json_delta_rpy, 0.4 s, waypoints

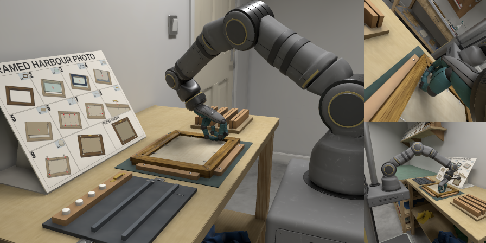R 401 -213 12, -1 1 -100, -100 1 1, 0, tips 14 35 90, 16 45 91, 6 37 54. Base. Camera 88 725 352, 39 -88 -27, -91 -40 0

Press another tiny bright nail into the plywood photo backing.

{"arm": {"position": {"x": -0.1, "y": -1.6, "z": 0.0}, "rotation": {"roll": -0.1, "pitch": 0.0, "yaw": 0.0}, "thumb": {"thumb_x": 0.4, "thumb_y": 1.0, "thumb_z": -0.1}, "index": {"index_x": 0.8, "index_y": -2.0, "index_z": -1.4}, "middle": {"middle_x": 0.0, "middle_y": 0.0, "middle_z": 0.9}}, "base": {"forward": 0.0, "left": 0.2, "turn_left": 0.0}}
